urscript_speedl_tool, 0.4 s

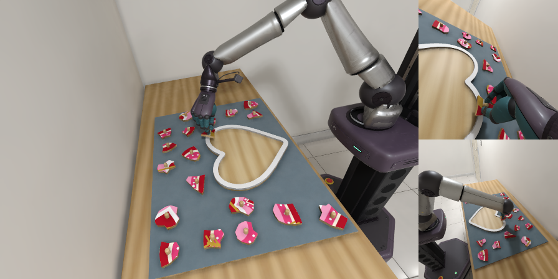R -51 486 631, -1 100 -1, -40 -1 -92, 1, tips 15 36 125, 16 59 125, 7 45 64, -10 41 58, -21 41 53. Base. Camera 561, -7 64 76, 99 11 0

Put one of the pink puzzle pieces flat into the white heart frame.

speedl(in_tool([0.025, -0.084, 0.040, 0.00, -0.02, -0.29]), a=5)
rq_move(255)
set_thumb([0.000, 0.000, 0.000])
set_index([0.000, 0.000, 0.000])
set_middle([0.000, 0.000, 0.000])
set_ring([0.000, 0.000, 0.000])
set_little([0.000, 0.000, 0.000])
set_base([0.000, 0.000, 0.000])
